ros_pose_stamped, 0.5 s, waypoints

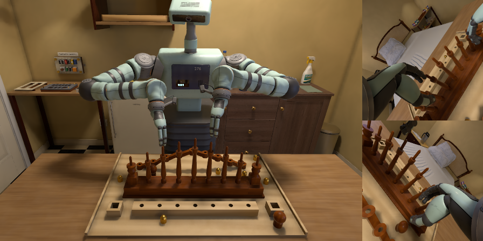R 451 -125 183, 1 0 -100, 99 15 1, 42, tips 13 12 105, 20 66 106, 5 66 106. L 491 70 246, 1 2 -100, -97 23 -1, 42, tips 13 -12 104, 20 -67 105, 6 -67 105. Base. Camera 1186 -63 611, -91 2 -42, 1 100 1
right_pose: {position: {x: 0.4511, y: -0.1245, z: 0.1834}, orientation: {x: 0.651, y: 0.759, z: 0.004, w: 0.002}}
right_gripper: {position: 0.0418}
right_thumb: {thumb_x: 0.0126, thumb_y: 0.0119, thumb_z: 0.1048}
right_index: {index_x: 0.0200, index_y: 0.0663, index_z: 0.1059}
right_middle: {middle_x: 0.0054, middle_y: 0.0663, middle_z: 0.1056}
left_pose: {position: {x: 0.4913, y: 0.0697, z: 0.2457}, orientation: {x: -0.621, y: 0.784, z: 0.003, w: 0.008}}
left_gripper: {position: 0.0421}
left_thumb: {thumb_x: 0.0131, thumb_y: -0.0120, thumb_z: 0.1041}
left_index: {index_x: 0.0202, index_y: -0.0666, index_z: 0.1052}
left_middle: {middle_x: 0.0056, middle_y: -0.0667, middle_z: 0.1050}
base: {forward: 0.0000, left: 0.0000, turn_left: 0.000}

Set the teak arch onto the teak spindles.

right_pose: {position: {x: 0.4004, y: -0.1126, z: 0.1063}, orientation: {x: 0.702, y: 0.712, z: 0.002, w: -0.001}}
right_gripper: {position: 0.0421}
right_thumb: {thumb_x: 0.0127, thumb_y: 0.0116, thumb_z: 0.1048}
right_index: {index_x: 0.0200, index_y: 0.0665, index_z: 0.1059}
right_middle: {middle_x: 0.0054, middle_y: 0.0664, middle_z: 0.1055}
left_pose: {position: {x: 0.4198, y: 0.1003, z: 0.1587}, orientation: {x: -0.682, y: 0.731, z: 0.005, w: 0.001}}
left_gripper: {position: 0.0424}
left_thumb: {thumb_x: 0.0132, thumb_y: -0.0117, thumb_z: 0.1041}
left_index: {index_x: 0.0202, index_y: -0.0671, index_z: 0.1052}
left_middle: {middle_x: 0.0055, middle_y: -0.0667, middle_z: 0.1050}
base: {forward: -0.0001, left: 0.0002, turn_left: 0.000}
